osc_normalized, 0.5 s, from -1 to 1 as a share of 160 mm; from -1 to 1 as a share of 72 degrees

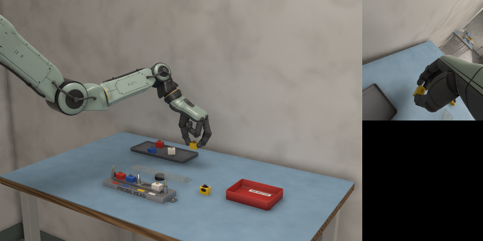R 616 -467 95, 1 0 -100, -4 -100 0, 23, tips 20 36 148, 31 78 150, 9 77 150, -14 51 68. Camera -851 -826 592, 93 26 -27, 27 -96 0

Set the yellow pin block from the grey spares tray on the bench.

[-0.330, -0.160, -0.313, -0.003, -0.004, -0.196, 0.86, 0.000, 0.000, 0.000, 0.000, 0.000, 0.000, 0.000, 0.000, 0.000, 0.000, 0.000, 0.000]
